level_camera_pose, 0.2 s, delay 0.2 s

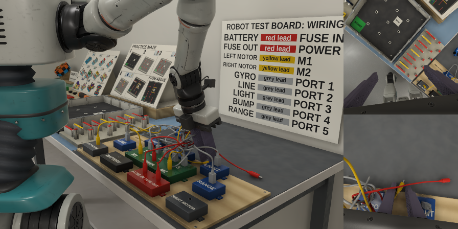R 101 340 829, 27 94 21, 62 0 -79, 26. L -354 34 1164, 0 100 0, 100 0 -4, 128. Base. Camera 364, 0 25 97, 100 0 0
R525585457527594521562500421026 L411508541500600500600500496128 B500500500

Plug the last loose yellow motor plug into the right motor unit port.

R526586457527594522562500421000 L412508541500600500600500496128
